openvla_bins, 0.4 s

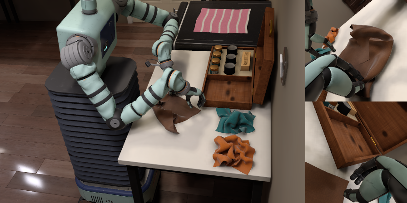R 183 16 1619, 10 77 62, 96 -23 14, 20, tips 13 23 105, 18 56 105, 4 56 105. L 84 -44 1747, 10 77 63, -37 -55 74, 0, tips 14 -36 103, 18 -47 105, 3 -45 104. Base. Camera 1087, -10 -77 -62

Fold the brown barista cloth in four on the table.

129 131 132 128 128 128 65 128 128 128 128 128 128 128 128 128 128 128 128 128 128 128 0 128 128 128 128 128 128 128 128 128 128 128 128
